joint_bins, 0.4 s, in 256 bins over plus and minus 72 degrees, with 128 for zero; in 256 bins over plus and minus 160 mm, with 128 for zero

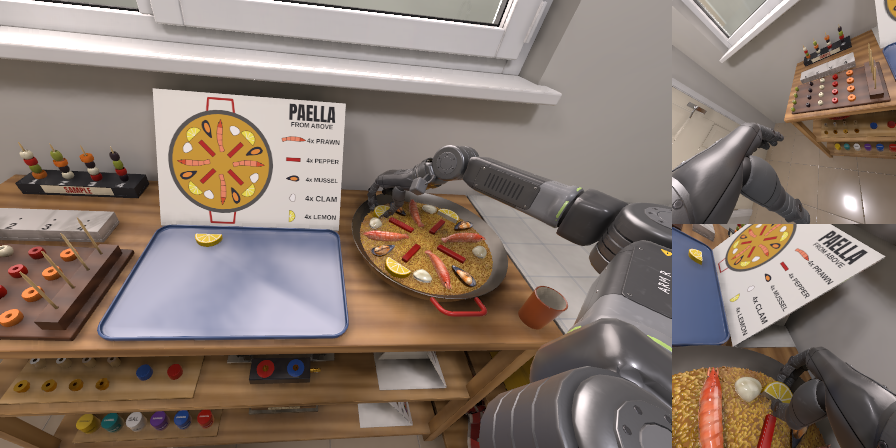R joints 109 90 -106 88 103 -42 -18, 496 -544 46, 11 2 -99, 98 18 12, 22, tips 15 29 124, 24 66 125, 6 66 125, -10 42 56, -22 42 51. L joints 76 76 -27 112 80 -98 28, 443 399 241, 0 0 -100, -100 0 0, 96, tips 15 12 123, 21 -106 124, 4 -106 125, -13 -107 122, -28 -104 102. Torso joints 188. Base. Head -39 34. Camera 139 -57 480, 56 -52 -65, -62 -78 10

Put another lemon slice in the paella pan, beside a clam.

128 128 128 129 127 129 129 71 128 119 130 129 134 129 128 134 130 128 127 128 128 128 128 128 128 128 128 128 128 128 255 128 128 128 128 128 128 128 128 128 128 128 128 128 128 128 128 128 128 128 128 128
